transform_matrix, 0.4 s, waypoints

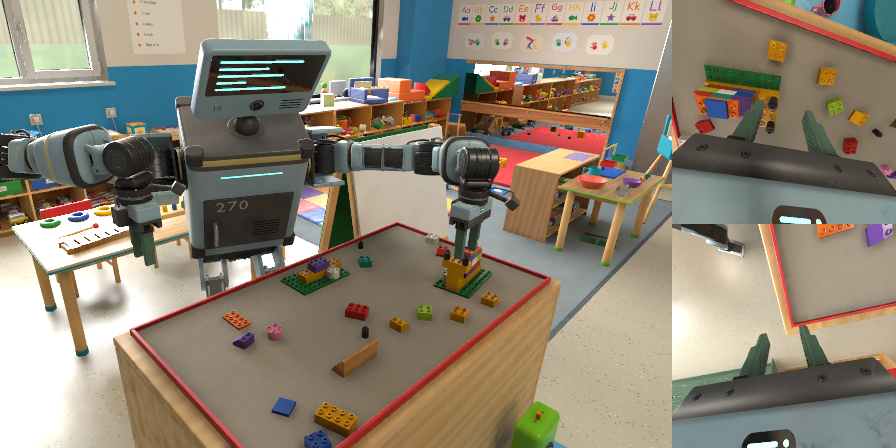R 449 -289 168, 1 0 -100, 92 39 1, 42. L 601 407 139, 0 0 -100, 43 -90 0, 54. Base. Camera 1383 -243 598, -85 35 -38, 37 93 2
right matrix: -0.386 0.923 0.006 0.449 0.923 0.386 -0.002 -0.289 -0.004 0.005 -1.000 0.168; gripper: 0.042
left matrix: 0.901 0.434 -0.001 0.601 0.434 -0.901 -0.003 0.407 -0.002 0.002 -1.000 0.139; gripper: 0.054
base: 0.000 0.000 0.000

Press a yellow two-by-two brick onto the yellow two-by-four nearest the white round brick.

right matrix: -0.386 0.923 0.006 0.449 0.923 0.386 -0.001 -0.289 -0.003 0.005 -1.000 0.168
left matrix: 0.893 0.450 0.003 0.644 0.450 -0.893 0.005 0.464 0.005 -0.003 -1.000 0.085
